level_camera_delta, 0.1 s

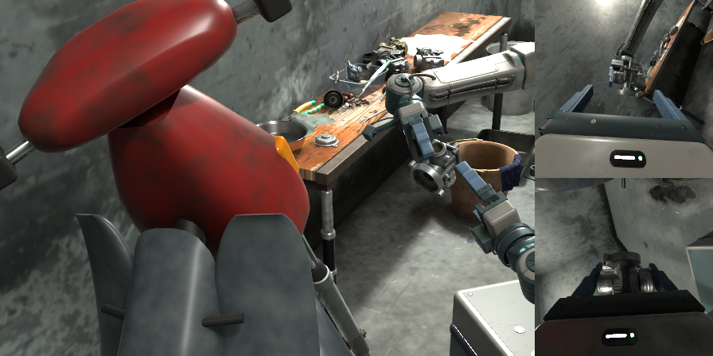R 266 600 1230, 10 33 -94, 28 89 35, 87. L 314 599 1128, -28 -20 94, 38 88 30, 110. Camera 1264, -2 44 90, 100 5 0

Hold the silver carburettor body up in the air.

R504496466495503490490 L497498517499501501500
